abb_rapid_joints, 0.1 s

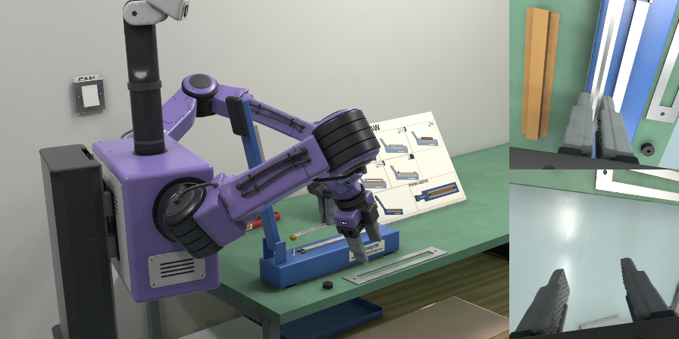R joints 128 33 54 118 74 59 -54, 497 -70 138, 39 16 -91, 78 48 41, 56. L joints 123 39 48 97 -47 -79 -97, 540 209 113, 7 1 -100, 25 -97 1, 11. Torso joints 719. Base. Camera -284 -1479 736, 34 91 -25, 93 -36 -5
T_ROB_R: MoveAbsJ [127.6,32.7,53.8,117.7,74.1,59.0,-54.0], vmax, fine, tool0;
T_ROB_R: g_MoveTo 56.2;
T_ROB_L: MoveAbsJ [122.8,38.8,48.5,97.3,-47.0,-79.1,-97.2], vmax, fine, tool0;
T_ROB_L: g_MoveTo 10.7;
Set_torso [719.3];
Set_base [0.0,0.0,0.0];

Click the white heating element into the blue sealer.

T_ROB_R: MoveAbsJ [127.6,32.6,53.8,117.8,74.1,59.0,-53.8], vmax, fine, tool0;
T_ROB_L: MoveAbsJ [117.7,32.5,50.8,89.0,-40.3,-81.9,-99.1], vmax, fine, tool0;
T_ROB_L: g_MoveTo 0.0;
